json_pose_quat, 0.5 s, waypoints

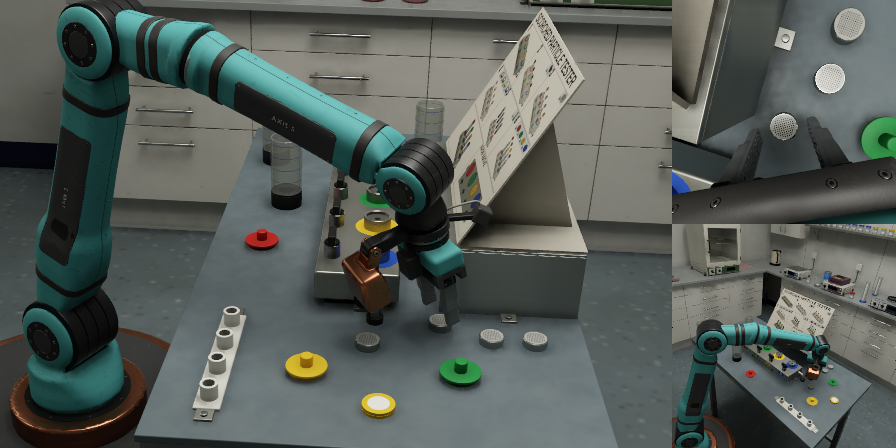R 778 112 39, 12 23 -97, 88 -47 0, 54. Base. Camera 1332 -956 753, -51 74 -44, 81 58 2
{"arm": {"position": [0.778, 0.112, 0.039], "rotation": [0.066, -0.851, -0.509, -0.111], "gripper": 0.054}, "base": [0.000, 0.000, 0.000]}

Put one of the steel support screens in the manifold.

{"arm": {"position": [0.780, 0.117, 0.021]}}
